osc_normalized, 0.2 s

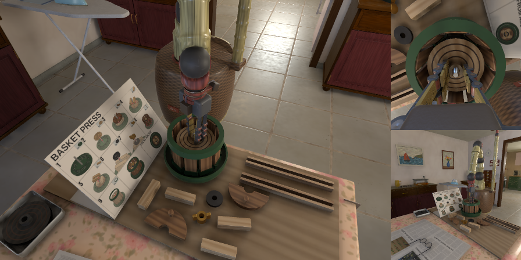R 379 228 932, -2 -1 -100, -24 -97 1, 29. Base. Camera 852 516 1519, -60 -36 -71, -52 86 0

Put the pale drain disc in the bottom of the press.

[0.002, 0.003, -0.213, 0.000, 0.000, 0.000, 0.69, 0.000, 0.000, 0.000]
